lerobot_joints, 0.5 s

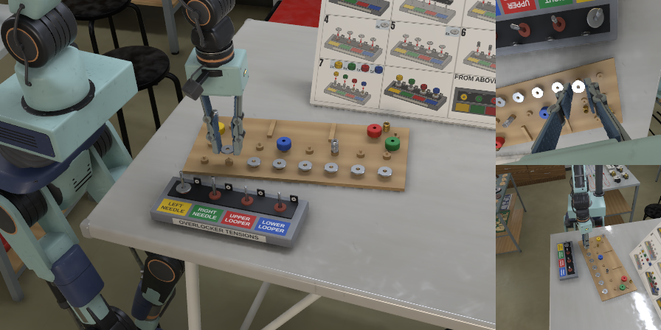R joints -2 13 -2 122 1 45 -105, 416 8 61, 0 1 -100, -96 -26 0, 26. Torso joints 397. Base. Camera 1003 -885 870, -40 66 -63, 88 46 -8
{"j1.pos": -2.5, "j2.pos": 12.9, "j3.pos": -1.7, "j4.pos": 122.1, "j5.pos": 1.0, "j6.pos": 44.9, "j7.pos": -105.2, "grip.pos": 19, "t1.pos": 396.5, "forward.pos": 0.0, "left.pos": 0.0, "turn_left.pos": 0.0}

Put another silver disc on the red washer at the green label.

{"j1.pos": 3.2, "j2.pos": 12.6, "j3.pos": -4.9, "j4.pos": 115.2, "j5.pos": 1.2, "j6.pos": 52.3, "j7.pos": -109.5, "grip.pos": 15, "t1.pos": 396.5, "forward.pos": 0.0, "left.pos": 0.0, "turn_left.pos": 0.0}
